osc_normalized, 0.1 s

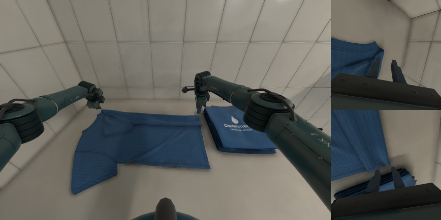R 687 -195 892, 19 -10 -98, 98 -8 20, 30. L 741 413 888, 56 21 -80, 83 -9 55, 30. Base. Head 0 36. Camera 117 0 1302, 81 0 -59, 0 -100 0

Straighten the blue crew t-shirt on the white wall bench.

[0.000, 0.000, 0.000, 0.000, 0.000, 0.000, 0.45, 0.000, 0.000, 0.000, 0.000, 0.000, 0.000, 0.46, -0.070, 0.000, 0.000, 0.000, 0.000]
